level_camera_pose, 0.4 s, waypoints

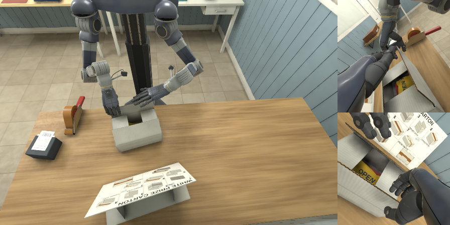R -261 765 507, 0 100 1, 32 1 -95, 32, tips 15 23 124, 21 70 125, 4 70 126, -12 70 121, -27 72 109. L -72 720 534, -27 96 -7, 93 28 25, 30, tips 59 -101 76, 26 -140 102, 5 -153 103, -18 -143 100, -39 -119 90. Base. Camera 1745, 3 84 54, 100 -3 0
R435691377500600501532501405032t500500500i500500500m500500500r500500500l500500500 L482680384473596493593528525030t500500500i500500500m500500500r500500500l500500500 B500500500

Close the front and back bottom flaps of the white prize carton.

R435691377500600501532501405018t500507500i500493500m500491500r500493500l500493500 L482680384473596493593528525028t497498499i501497496m500499499r500498498l499497496
